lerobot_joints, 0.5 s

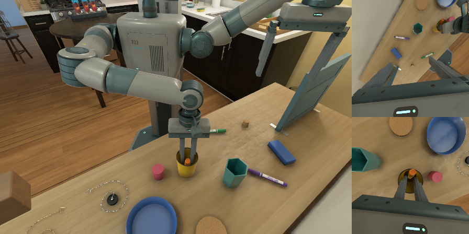R joints 97 -16 -98 79 -90 80 -96, 517 258 87, 14 3 -99, 20 -98 0, 23. L joints 11 126 6 109 129 -94 19, 381 505 385, 0 0 -100, 0 -100 0, 128. Torso joints 610. Camera 879 293 622, -72 -15 -67, -21 98 0
{"right_j1.pos": 97.3, "right_j2.pos": -16.5, "right_j3.pos": -98.4, "right_j4.pos": 78.8, "right_j5.pos": -89.5, "right_j6.pos": 80.2, "right_j7.pos": -96.2, "right_grip.pos": 18, "left_j1.pos": 11.2, "left_j2.pos": 125.8, "left_j3.pos": 6.0, "left_j4.pos": 108.9, "left_j5.pos": 129.2, "left_j6.pos": -94.2, "left_j7.pos": 18.8, "left_grip.pos": 100, "t1.pos": 610.5}

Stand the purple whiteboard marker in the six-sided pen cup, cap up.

{"right_j1.pos": 103.3, "right_j2.pos": -15.7, "right_j3.pos": -92.9, "right_j4.pos": 79.8, "right_j5.pos": -84.6, "right_j6.pos": 85.1, "right_j7.pos": -96.3, "right_grip.pos": 18, "left_j1.pos": 11.1, "left_j2.pos": 125.8, "left_j3.pos": 6.0, "left_j4.pos": 108.9, "left_j5.pos": 129.2, "left_j6.pos": -94.2, "left_j7.pos": 18.8, "left_grip.pos": 100, "t1.pos": 610.4}
